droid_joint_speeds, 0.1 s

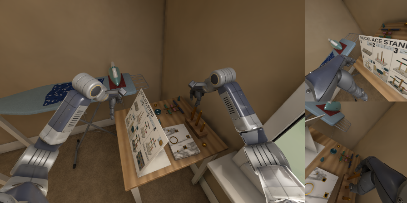R joints 26 67 -43 72 42 -86 9, 648 -188 1014, -1 0 -100, 97 23 -1, 26, tips 15 17 124, 15 74 125, 6 44 74, -10 40 66, -22 39 60. L joints 43 64 -52 101 42 -98 30, 545 227 1024, 0 0 -100, -100 0 0, 96, tips 15 12 123, 21 -106 124, 4 -106 125, -13 -107 122, -28 -104 102. Torso joints 563. Base. Head 4 39. Camera 120 6 1435, 77 6 -64, 7 -100 0

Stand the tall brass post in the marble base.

[-0.21, 0.42, 0.22, -1.36, 0.43, 0.49, -1.18, 0.83, 0.000, 0.026, 0.001, 0.000, 0.010, 0.000, 0.000, 0.000, 0.000, 0.000, 0.000, 0.000, 0.000, 0.000, 0.000, 0.00, 0.00, 0.00, 0.00, 0.00, 0.00, 0.00, 0.00, 0.000, 0.000, 0.000, 0.000, 0.000, 0.000, 0.000, 0.000, 0.000, 0.000, 0.000, 0.000, 0.000, 0.000, 0.000, 0.000, 0.000, 0.000, 0.00, 0.00, 0.00]
